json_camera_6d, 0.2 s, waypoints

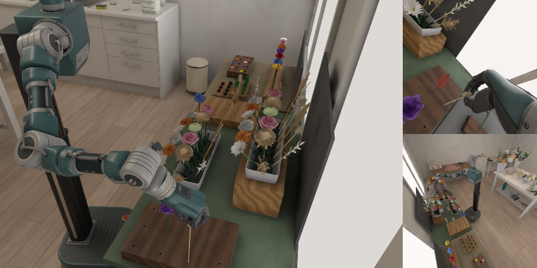R -30 222 789, -2 80 60, 100 3 -1, 10, tips 15 36 124, 23 62 125, 6 61 124, -10 41 58, -20 39 55. Base. Camera 893, 3 -81 -59
{"arm": {"position": [-0.030, 0.222, 0.789], "rotation": [0.022, -0.597, 0.802, 1.000, 0.030, -0.006], "gripper": 0.010, "thumb": [0.015, 0.036, 0.124], "index": [0.023, 0.062, 0.125], "middle": [0.006, 0.061, 0.124], "ring": [-0.010, 0.041, 0.058], "little": [-0.020, 0.039, 0.055]}, "base": [0.000, 0.000, 0.000]}

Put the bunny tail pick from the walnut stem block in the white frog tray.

{"arm": {"position": [-0.032, 0.212, 0.786], "rotation": [0.022, -0.588, 0.808, 1.000, 0.026, -0.009], "gripper": 0.000, "thumb": [0.016, 0.045, 0.121], "index": [0.023, 0.058, 0.123], "middle": [0.006, 0.057, 0.123], "ring": [-0.010, 0.041, 0.057], "little": [-0.020, 0.039, 0.055]}, "base": [0.000, 0.000, 0.000]}
